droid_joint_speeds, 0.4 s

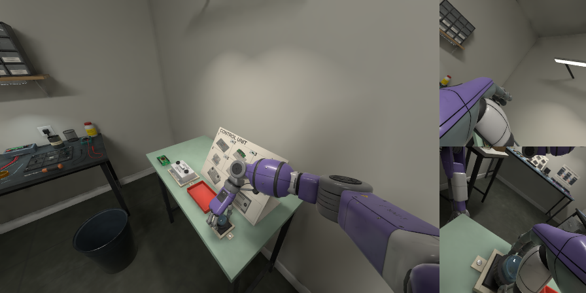R joints 77 41 -75 73 107 -71 -86, 472 -161 42, 1 -1 -100, -29 96 -1, 48, tips 16 15 124, 24 78 125, 6 78 125, -10 43 56. L joints 29 35 32 111 97 -58 30, 479 311 409, 36 -92 -13, -89 -31 -34, 96, tips 15 12 123, 21 -106 124, 4 -106 125, -13 -107 122. Torso joints 488. Base. Head -20 30. Camera 140 -31 585, 81 -30 -50, -34 -94 0

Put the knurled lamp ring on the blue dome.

[-0.19, 0.45, -0.08, 0.87, -1.04, 1.11, 2.35, 0.65, 0.000, 0.000, 0.000, 0.000, 0.000, 0.000, 0.000, 0.000, 0.000, 0.000, 0.000, 0.000, 0.00, 0.00, 0.00, 0.00, 0.00, 0.00, 0.00, 0.00, 0.000, 0.000, 0.000, 0.000, 0.000, 0.000, 0.000, 0.000, 0.000, 0.000, 0.000, 0.000, 0.000, 0.000, 0.000, 0.000, 0.00, 0.00]
